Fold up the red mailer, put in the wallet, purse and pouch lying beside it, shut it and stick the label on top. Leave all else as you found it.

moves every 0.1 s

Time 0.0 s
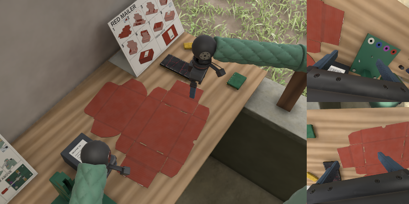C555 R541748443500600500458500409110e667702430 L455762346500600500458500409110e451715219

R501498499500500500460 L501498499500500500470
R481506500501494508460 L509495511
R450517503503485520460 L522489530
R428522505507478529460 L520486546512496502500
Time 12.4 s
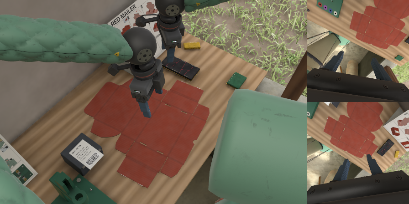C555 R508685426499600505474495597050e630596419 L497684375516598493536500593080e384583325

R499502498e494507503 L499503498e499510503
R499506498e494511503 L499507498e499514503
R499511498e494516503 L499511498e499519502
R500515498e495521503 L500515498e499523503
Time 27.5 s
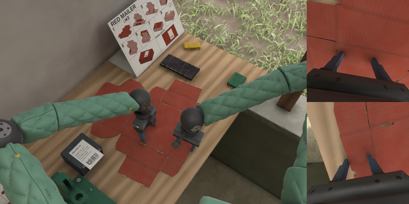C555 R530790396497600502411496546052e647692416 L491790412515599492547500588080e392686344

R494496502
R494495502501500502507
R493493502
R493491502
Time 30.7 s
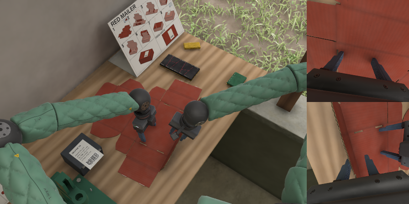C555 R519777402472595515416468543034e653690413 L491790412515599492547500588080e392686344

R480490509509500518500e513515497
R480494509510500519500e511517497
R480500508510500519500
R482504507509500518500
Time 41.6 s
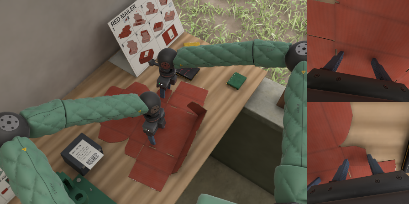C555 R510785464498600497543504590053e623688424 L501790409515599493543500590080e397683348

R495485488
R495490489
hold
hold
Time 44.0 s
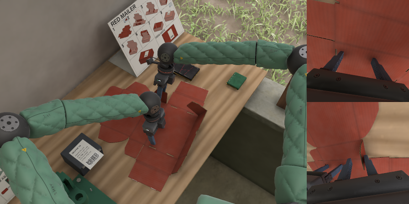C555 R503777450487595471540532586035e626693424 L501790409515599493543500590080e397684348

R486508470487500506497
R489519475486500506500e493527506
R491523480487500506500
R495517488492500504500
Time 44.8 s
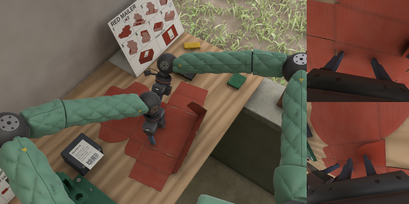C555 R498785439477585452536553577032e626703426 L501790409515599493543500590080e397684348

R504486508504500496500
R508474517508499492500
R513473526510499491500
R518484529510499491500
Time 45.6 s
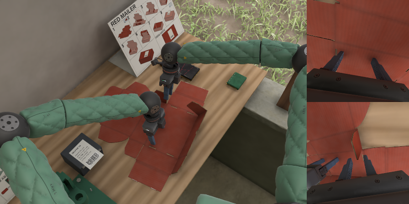C555 R514776450497596473543525587032e630689422 L501789409515599492543500590080e398683348

R511512470510498490540 L511449489501507504500e512469498
R497515467511498491540 L511442487503514509460e521459500
R488518468511499491523 L518452480503519513460
R486518472509499492500 L525466474503520515460
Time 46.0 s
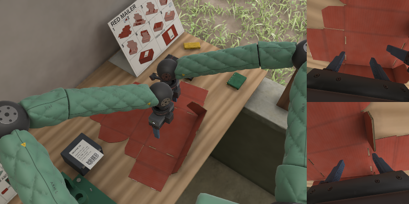C555 R515782438511599488543506590080e625683422 L507769403503600494557503582061e405666346

R490517483506499494500e469499507 L532481468503521516460
R496515493e481504505 L536491464503522516460
R500513498 L537498460503522516500
R500511498 L535502459503522515500
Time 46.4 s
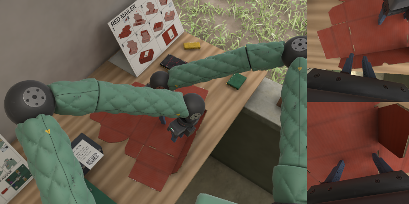C555 R512789434516598493543500591080e618683424 L521764389480598501577515561015e426653352

R499510498 L529509457503522515500
R499513498 L522516456503522515500
L516525457503520514500
R499513499 L510532463502517512500e555503517
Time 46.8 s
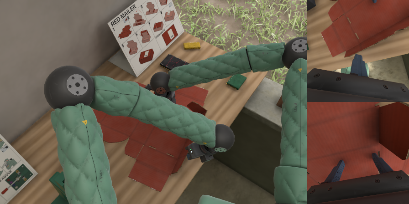C555 R512790434515599493542500591080e618684424 L531770371462591515588531537000e450647358

L497541481501510507500
L484543496501503502500
L474528501503494497500
L471506499506488493500
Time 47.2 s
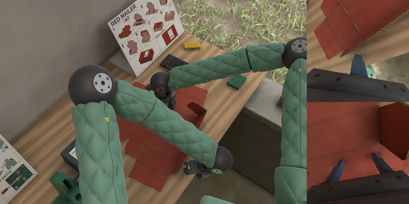C555 R512790434516598493542500591080e617684424 L527786367458589520588534532000e457653363

L469491503508485492500
L470488510508484492500
L474489518508484492500e463496484
L478491522508484492500e467498486
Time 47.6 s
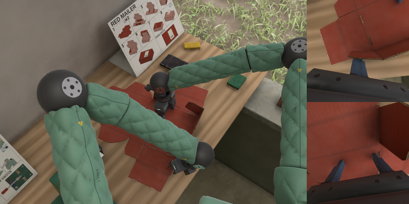C555 R512790434516598493542500591080e617684424 L515783371464591521582519554000e440650356

L485493527507484492500e474503491
L491494532507484492500
L500496534507484492500
L508498533508484493500
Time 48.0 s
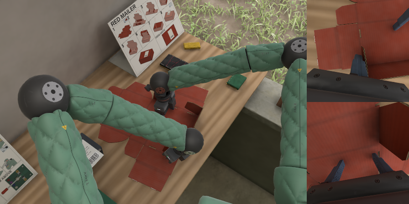C555 R512790434516598493542500591080e617684424 L511781384470593523568504573000e431651354

L516502529507484493500
L523505525507484493500
L528509517507485493500e521515517
L530511510506486494500
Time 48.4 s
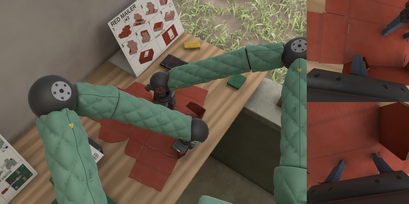C555 R512790434516598492542500591080e617684424 L520783394473593525550491586000e436657359

L521508504504491496500
L508503501
hold
L497498498
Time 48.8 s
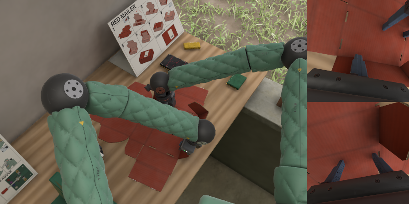C555 R512790434516598493542500591080e617684424 L525785396474593526542486590000e440659361

L486493494499500498500
L474487489499500496500
L471482480498501495500
L475479477498501495500e464490476
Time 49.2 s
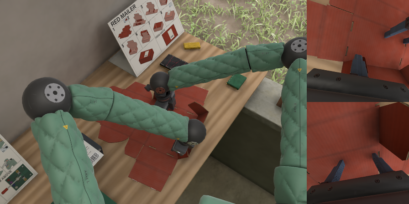C555 R512790434516598492542500591080e617684424 L517781392479594525542486590000e428657355

L474482493497501495500
L468486512495501495500
L462490519494501494500
L458492515494500494540
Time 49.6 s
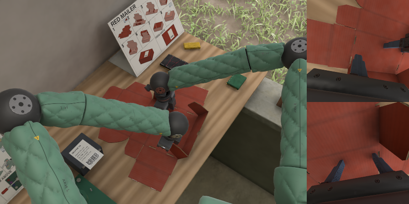C555 R512790434516598493542500591080e617684424 L505775393486597519543488590000e411657346

L456496503495500494540e454515472
L456501492495501494540e456515470
L457509486495501494527e457519470
L460516487495501494500
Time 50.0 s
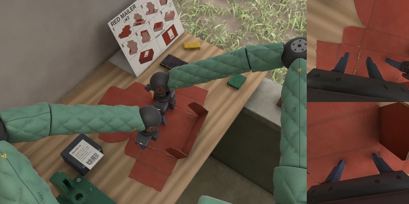C555 R512790434516598493542500591080e617684424 L487776392495599512542491590050e392662333

L463525489494501494500
L468528492495500495500
L480520495497500497500
hold
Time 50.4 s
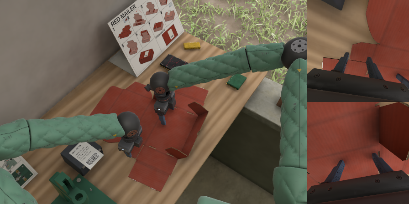C555 R512790434516598492542500591080e618684424 L475786389502600505542494590050e380673325

hold
L501499499500500500500
L500500499
L499506499
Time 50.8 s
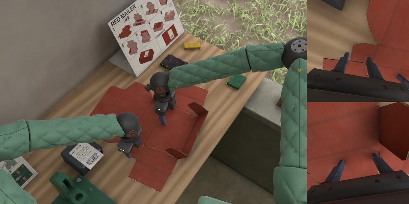C555 R512790434516598493542500591080e618684424 L475786389502600505543495590050e380673325

L499512499
L500511499e503507507
L500506500
L500503500
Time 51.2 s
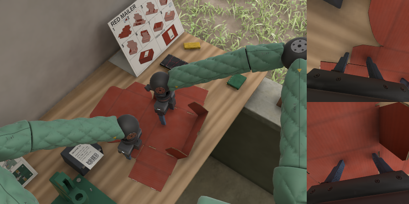C555 R512790434516598492542500591080e618684424 L475790389502600505543495590050e380675327

L501504500
L502502504
L504501507
L503500507
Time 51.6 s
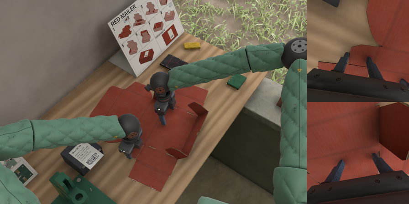C555 R512790434516598493542500591080e618684424 L475791391502600504543495590051e381675328

L502498503
L501497503
L501495503
L501492503
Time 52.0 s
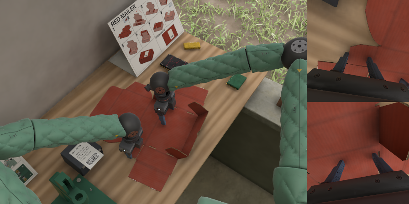C555 R512790434516598492542500591080e618684424 L475790391502600504543496590052e381675329

L502489504
L502487505
L503485506
L504484509
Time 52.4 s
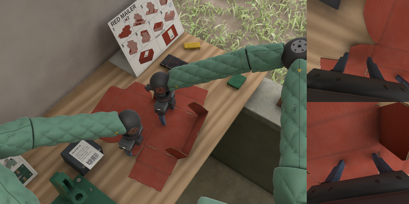C555 R512790434516598493542500591080e618684424 L476786391502600503543496590053e382673328

L505484510e504494502
L504489509
L503496506
hold
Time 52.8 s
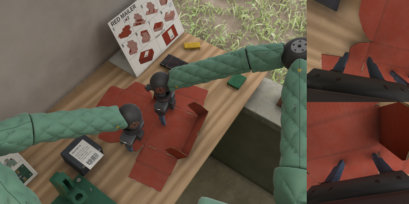C555 R512790434516598493542500591080e618684424 L477780394501600503543497590053e383670328

hold
L497507495508500497500
L494512488513500494500
L493517487515500493500
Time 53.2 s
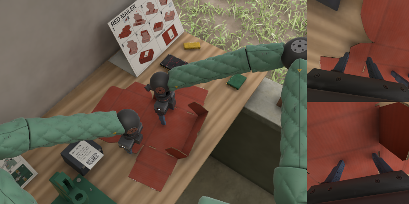C555 R512790434516598492542500591080e617684424 L476783392505599511542488590050e379672324

L494517489514500493500
L498512494509500496500
L501507499
L502501503
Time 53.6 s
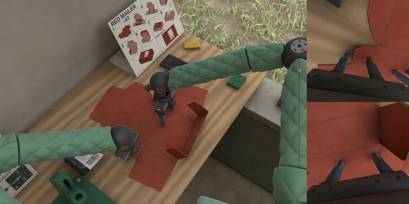C555 R512790434516598492542500591080e618684424 L474788389511597524541474587050e373678319

L502499504e503500505
L502494504e504497504
L502488504e502496501
L502483505e503494500
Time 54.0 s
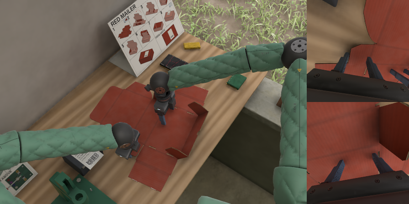C555 R512790434516598493542500591080e618684424 L475786391511597524541474587051e374676319

L503482507e504493502
L505483512e507493506
L507486515e509494510
L508489518
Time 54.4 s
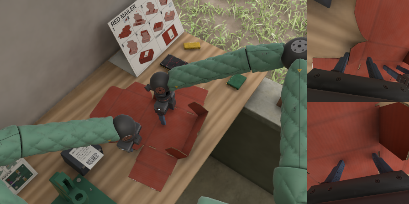C555 R512790434516598493542500591080e618684424 L477780395511597523541474587051e376672320

L509491519501500499488
L510491523505500497500
L512491528510500496484
L513499529512500495500
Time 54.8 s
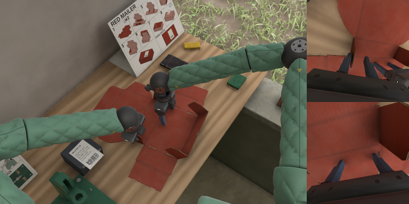C555 R512790434516598493542500591080e618684424 L482776405514595529540468586035e379672324

L514509529513500494497e502521514
L511519524513500494500e497530512
L508523518513500494500e494534509
L504517509509500496500
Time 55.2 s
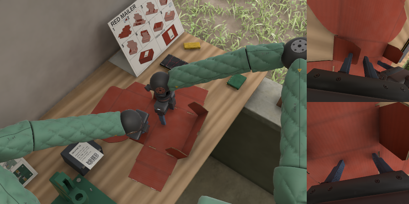C555 R512790434516598493542500591080e618684424 L487783415521587545537450578032e379682329

hold
hold
hold
hold
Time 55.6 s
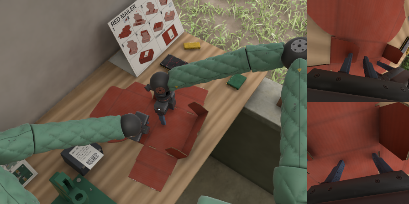C555 R512790434516598493542500591080e618684424 L487784416522585548536447577032e378685329

L499500499
L498500499
hold
hold
hold
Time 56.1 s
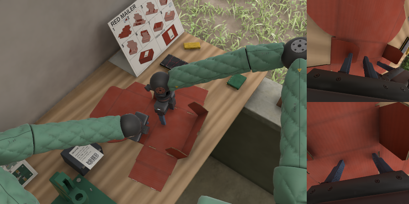C555 R512790434516598493542500591080e618684424 L487785416522585548536447577032e378685329

L496484492
L492470484e492481481
L489466474e488479473
L490472468e487483472
